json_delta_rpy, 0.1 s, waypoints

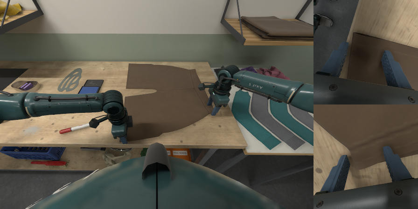R 527 -282 675, -1 0 -100, 100 4 -1, 56. L 376 139 678, 0 1 -100, 99 13 0, 56. Base. Head 0 49. Camera 107 0 1182, 66 0 -75, 0 -100 0

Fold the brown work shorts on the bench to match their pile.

{"right": {"position": {"x": -0.7, "y": -0.9, "z": -6.9}, "rotation": {"roll": 0.0, "pitch": 0.0, "yaw": 0.9}}, "left": {"position": {"x": 3.3, "y": -0.1, "z": -4.7}}, "head": {"pan": -0.1, "tilt": -0.1}}
